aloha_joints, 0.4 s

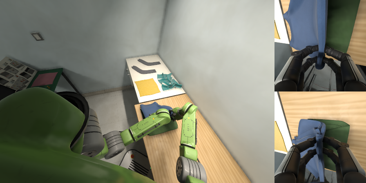R joints -9 -11 48 62 157 103 -64, 537 -89 928, 22 19 -96, -73 -62 -29, 3, tips 19 -10 145, 18 9 145, -18 9 145, -18 -9 145. L joints -35 -34 73 55 19 -110 110, 420 48 928, 21 19 -96, -73 -62 -29, 3, tips 18 11 145, 18 -8 144, -18 -11 145, -18 10 144. Torso joints 845. Base. Camera 101 34 1686, 56 28 -78, 45 -89 0
[-0.609, -0.589, 1.266, 0.967, 0.333, -1.918, 1.922, 0.02, 0.018, 0.011, 0.145, 0.018, -0.008, 0.144, -0.018, -0.011, 0.145, -0.018, 0.010, 0.144, -0.153, -0.188, 0.839, 1.090, 2.732, 1.801, -1.110, 0.02, 0.019, -0.010, 0.145, 0.018, 0.009, 0.145, -0.018, 0.009, 0.145, -0.018, -0.009, 0.145, 0.845, 0.000, 0.000, 0.000]

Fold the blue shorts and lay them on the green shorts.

[-0.638, -0.579, 1.223, 0.989, 0.330, -1.915, 1.951, 0.00, 0.019, -0.011, 0.133, 0.018, 0.020, 0.127, -0.018, 0.020, 0.126, -0.018, -0.020, 0.126, -0.139, -0.224, 0.855, 1.082, 2.751, 1.767, -1.114, 0.00, 0.019, 0.012, 0.133, 0.018, -0.023, 0.126, -0.018, -0.022, 0.126, -0.018, 0.023, 0.125, 0.845, 0.000, 0.000, 0.000]
